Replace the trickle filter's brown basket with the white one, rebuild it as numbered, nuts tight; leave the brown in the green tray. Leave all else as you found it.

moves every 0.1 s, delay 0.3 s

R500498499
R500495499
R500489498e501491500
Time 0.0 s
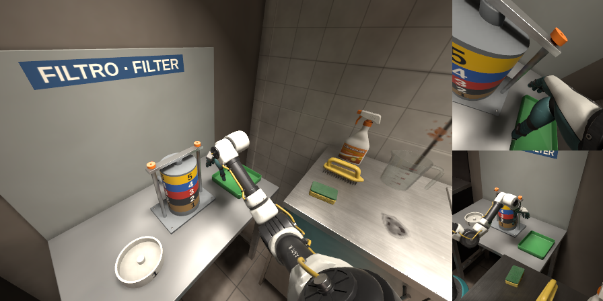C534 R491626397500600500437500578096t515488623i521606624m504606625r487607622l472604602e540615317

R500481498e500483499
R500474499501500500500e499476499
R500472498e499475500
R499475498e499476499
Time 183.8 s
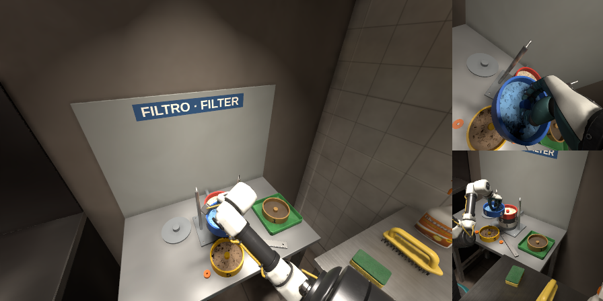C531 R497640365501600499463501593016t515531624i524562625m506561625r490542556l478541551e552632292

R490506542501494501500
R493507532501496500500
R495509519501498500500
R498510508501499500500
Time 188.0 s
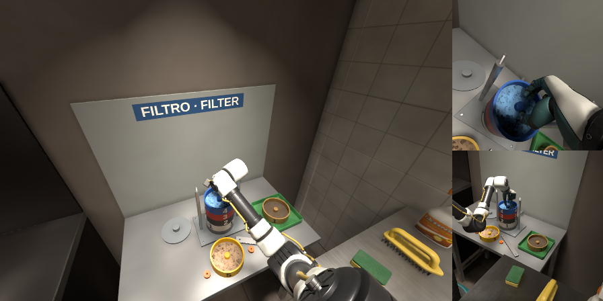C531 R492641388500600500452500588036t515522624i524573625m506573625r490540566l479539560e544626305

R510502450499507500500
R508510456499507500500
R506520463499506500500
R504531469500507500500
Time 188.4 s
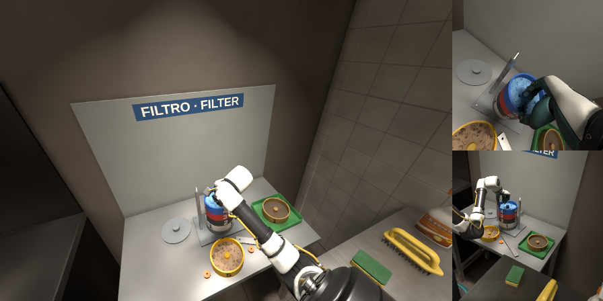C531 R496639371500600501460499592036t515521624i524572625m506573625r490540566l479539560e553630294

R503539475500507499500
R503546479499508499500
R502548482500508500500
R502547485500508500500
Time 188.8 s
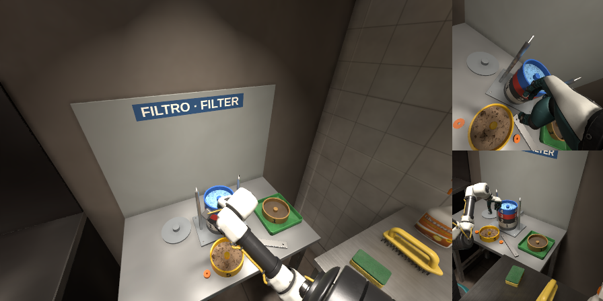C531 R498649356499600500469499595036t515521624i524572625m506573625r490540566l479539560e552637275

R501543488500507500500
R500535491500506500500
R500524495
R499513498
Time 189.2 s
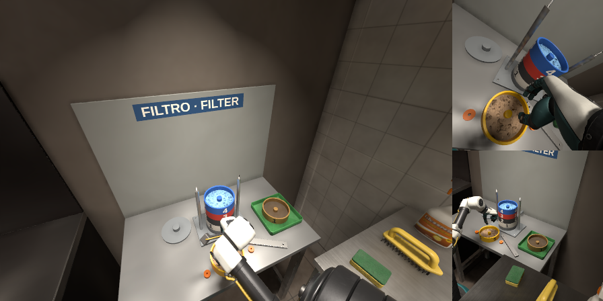C531 R500669350500600500481500598036t515521624i524572625m506573625r490540566l479539560e547639259

hold
hold
hold
hold
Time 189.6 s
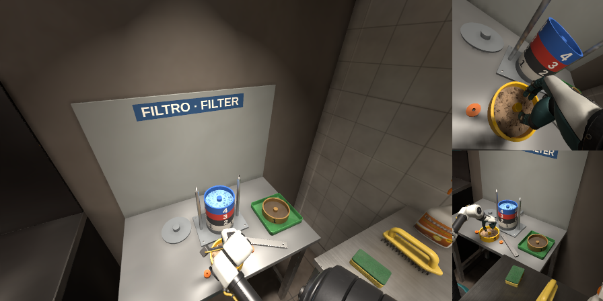C531 R500679348499600500484500599036t515521624i524572625m506573625r490540566l479539560e546640256

hold
hold
R499499501
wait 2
R499501500
R499509500
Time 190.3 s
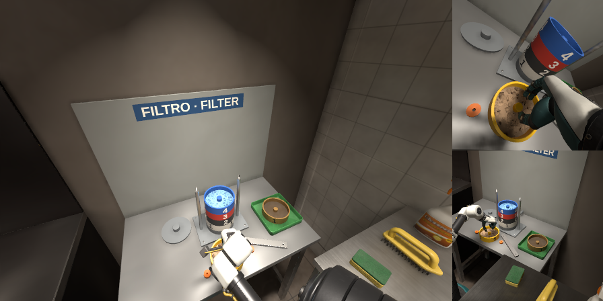C531 R500679348499600500484500599036t515521624i524572625m506573625r490540566l479539560e546640256

R500517500
R500519500
R500518500t500505500i500494500m500494500
R499512500t500511500i500488500m500488500
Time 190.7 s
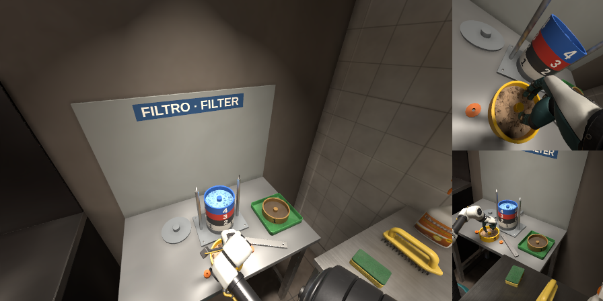C531 R500683348500600500484500599036t515521624i524572625m506573625r490540566l479539560e546640256

R499505499t500511500i500488500m500488500
Rt500502499i500498499m500499499
Rt501505498i499499498m500500498r500500499l500501499
R499500500t502512496i499495497m500497497r500500497l501500497
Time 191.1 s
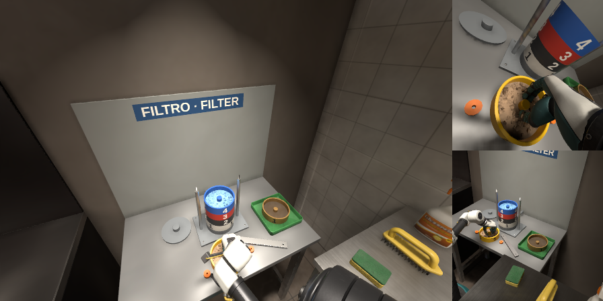C531 R500689348499600500484500599018t514529625i524563626m506562626r490540566l479539560e546640255

Rt502514496i499493498m500494498l501500497
R499497500r500500497l501500497
R499492500t501513496i499492498r500500497l501500497
R499484500m499494498
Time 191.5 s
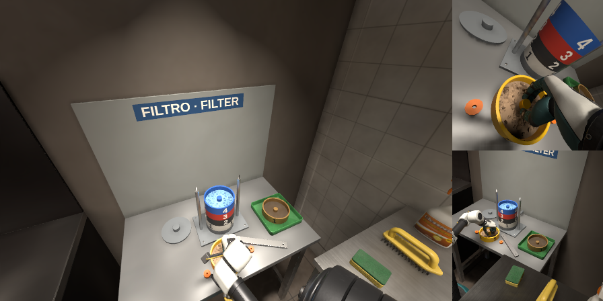C531 R500689348499600500484500599016t515531623i524563624m506562624r490540563l479539557e546640255

R499471500i498491498r500500497l500500498
R499459500500500499500l500500498
R499450500500499499500
R498446500500498500500t502514496m500494498r500501498l500501498
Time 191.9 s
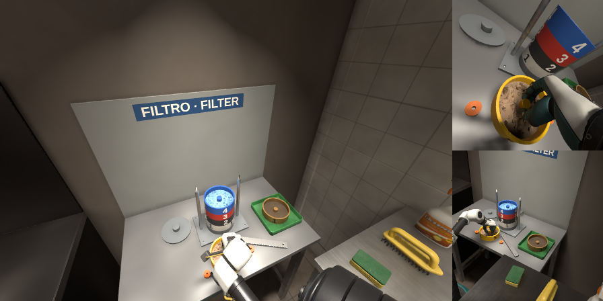C531 R500683348500600500484500599016t514531623i524563625m506561624r490540560l479539554e546640255

R498445501500495500500
R499445503500494500500
R499445504500494500500i499491497r499501499l500501499
R498447506500494500500
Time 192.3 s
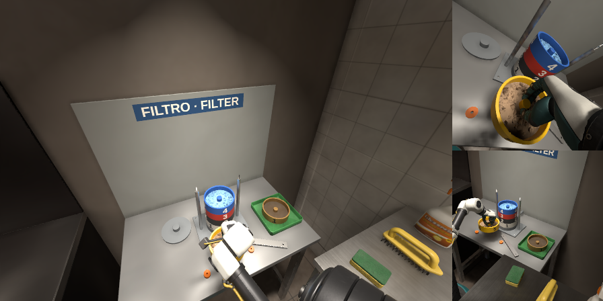C531 R500662348500600500481500598016t515531623i523563625m505561624r490540557l479540552e547639262

R496451512500494500500
R495458519499494499500r500502499l500501500
R493466528500494499500
R491475536500494500500
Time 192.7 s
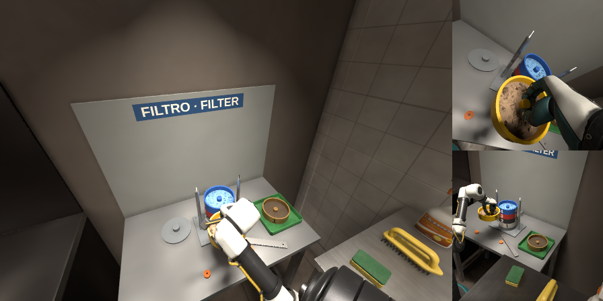C531 R500640351500600500472500596015t515531623i524563625m505561624r490541556l478541551e551636278

R489486543500493501500
R489493548500492500500
R488499550500493500500
R488503548501494500500
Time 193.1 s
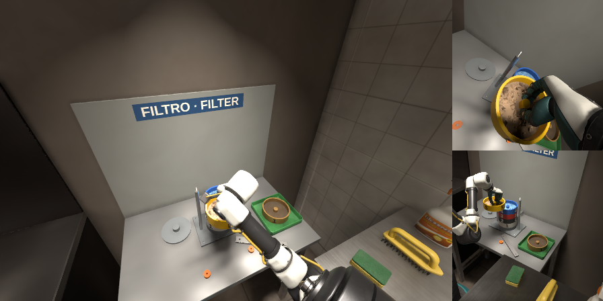C531 R497630366500600500463500593015t515531623i524563625m505561624r490543556l478542551e553628298

R490506541501494501500
R492508531501495501500
R495509518
R498509507
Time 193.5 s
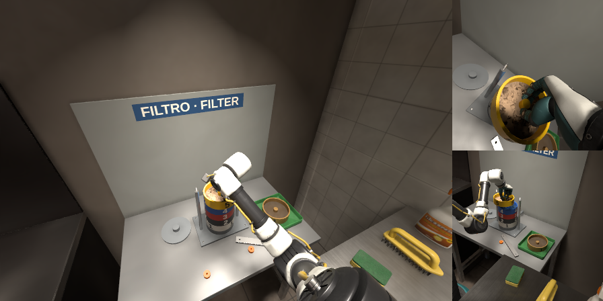C531 R493631386500600499454501589015t515531623i524563625m505561624r490543556l478542551e544623309

R499505501
hold
hold
hold
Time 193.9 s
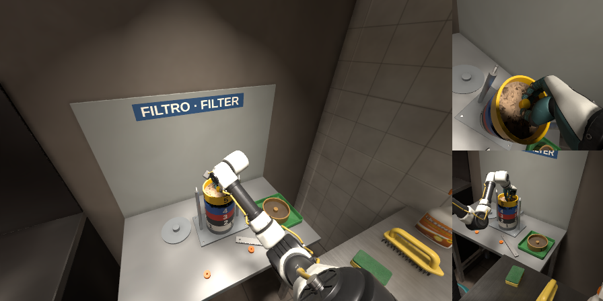C531 R491636391500600499452501588015t515531623i524563625m505561624r490543556l478542551e541623310

hold
Rt501514496m500494497
R500497498
R500497497
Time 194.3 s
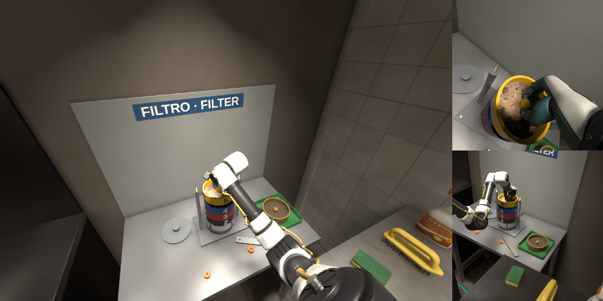C531 R491636391500600500452500588015t515531623i524563625m505561624r490543556l478542551e541623310

hold
hold
R500497498
hold
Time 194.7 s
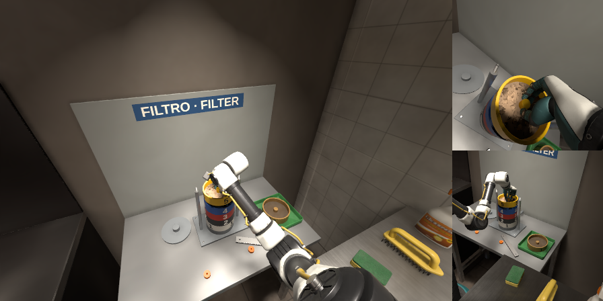C531 R491636391500600500452500588015t514531624i524562625m505561624r490543556l478542551e541623310

hold
R500501499
R501505499
R500507499
R500505499
R500503499
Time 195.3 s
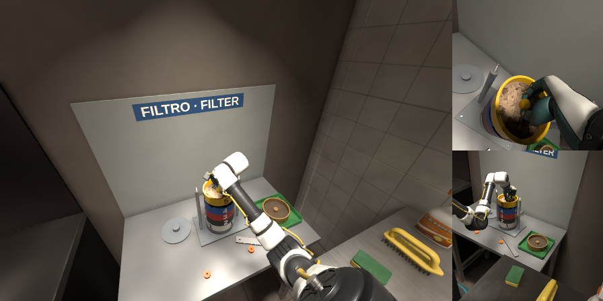C531 R492637391500600500452500588015t514531624i524562625m505561624r490543556l478542551e542624309

R500501498
hold
hold
hold
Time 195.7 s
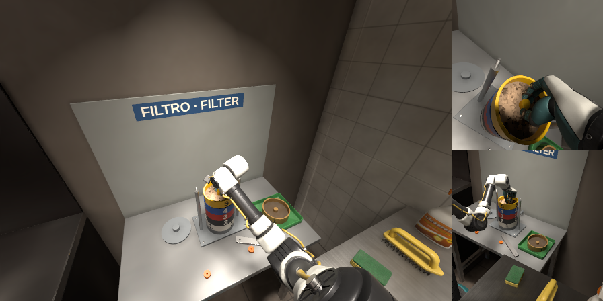C531 R492640391500600500452500588015t514531624i524562625m505560624r490543556l478542551e542624308

R499499499t501507499i499496499m500497499
Rt501500500i500499500m500499500
R500498498500499499500t500498500i500502500m500502500
Rt500496500i500504500m500504500
R499499499500500500500t500494500i500507500m500508500r500499502l500499501
Ri500507500m500508501r500497503l500500503
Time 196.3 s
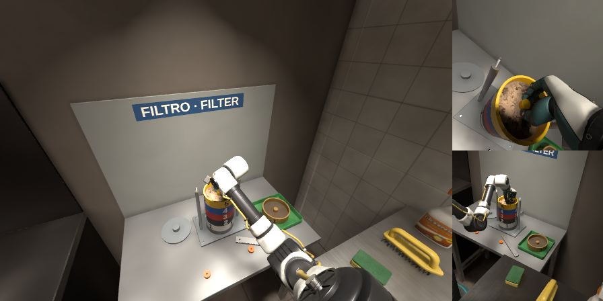C531 R492640391500600500452500588017t514529624i524563625m505561624r490543556l478542551e542624308

Rt501497500i500504500m501505501r500498506l500499503
Rr500499504l501498506
R500493499t501493500i500506500m501507500
R500486499m500507500r500500502l500500503
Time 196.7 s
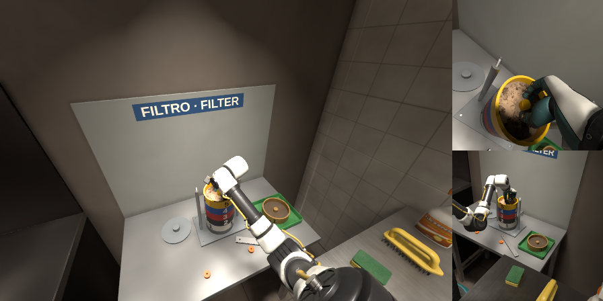C531 R492640391500600500452500588031t514524624i524570625m505569625r490541558l478541553e542624308

R498478498r500500502l500500502
R496474496r500500502
R487472493r500500502
R475472489500501500500r500500502l501500501
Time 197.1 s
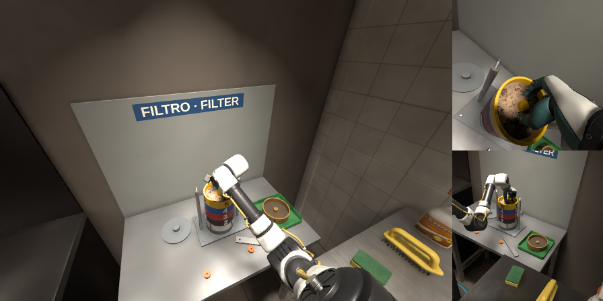C531 R492637391500600500452500588043t515518624i524576625m506576625r490540563l478540558e541623310

R463472484500502500500r500500502
R456473481500503500500
R456480481500503500500
R458490482500503499500
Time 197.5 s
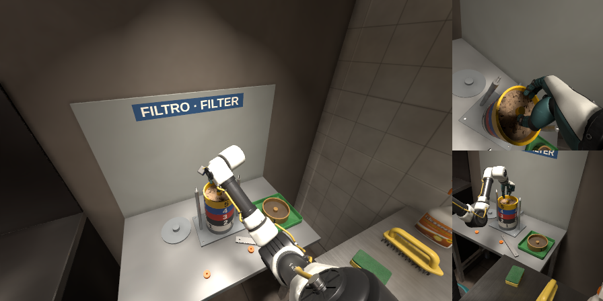C531 R484625388500600500453500588045t515516624i524576625m506577625r490540565l479539560e526623311

R462503486500503499500
R463515491500503500500
R465528497
R466538500501501500500
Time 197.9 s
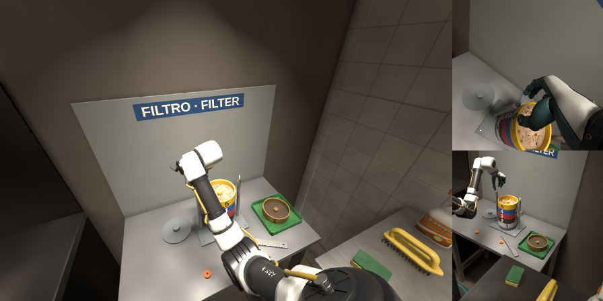C531 R466620381500600500457500590045t515516624i524577625m506577625r490540566l479539560e503622305

R468544501
R471547500
R476549500
R480551500
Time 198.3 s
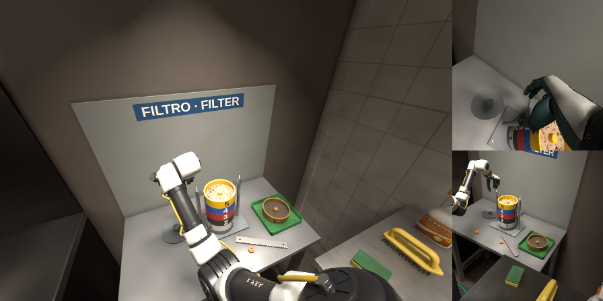C531 R451633381500600500459500591045t515516624i524577625m506577625r490540566l479539560e494623297

R484553500500501501500
R488554500
R492552500
R496550500
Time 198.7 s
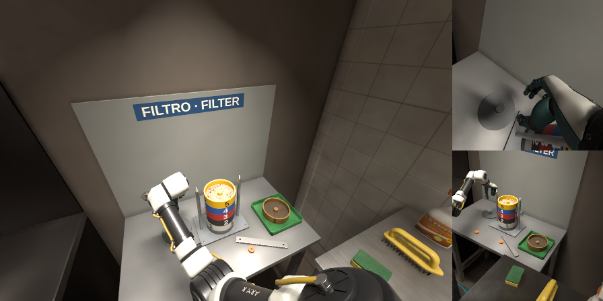C531 R441655381501600500459500591045t515516624i524577625m506577625r490540566l479539560e492624293

R498540500
R500527499
R500513499
R501504499
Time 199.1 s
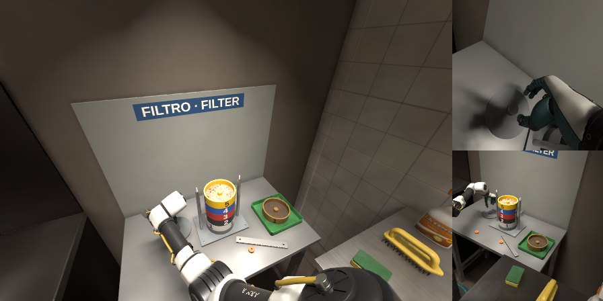C531 R438677381500600499460501591045t515516624i524577625m506577625r490540566l479539560e492623293

R500499499
hold
hold
R500499499
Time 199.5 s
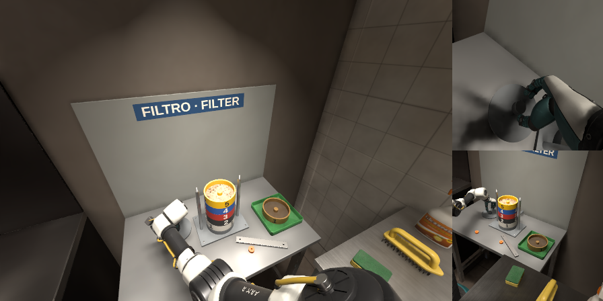C531 R438683382500600500460500592045t515516624i524577625m506577625r490540566l479539560e492623294

R500505498
R501511497
R501514497
R500513498t500506500i500494500m500494500
R500507499t500512500i500488500m500488500
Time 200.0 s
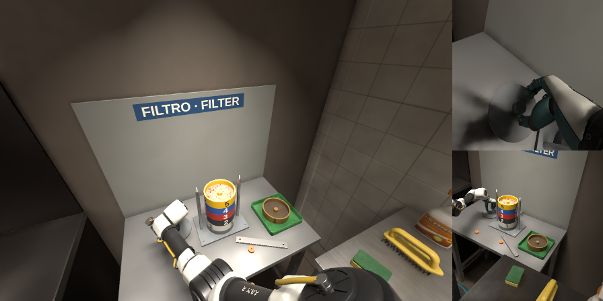C531 R438685381500600500460500592045t515516624i524577625m506577625r490540566l479539560e492623294

R500503499t500511500i500488500m500488500
Rt500509500i499495500m500495500
Rt500501500m500500499
Rt501508498i499496499m500497499r500500498l500500498
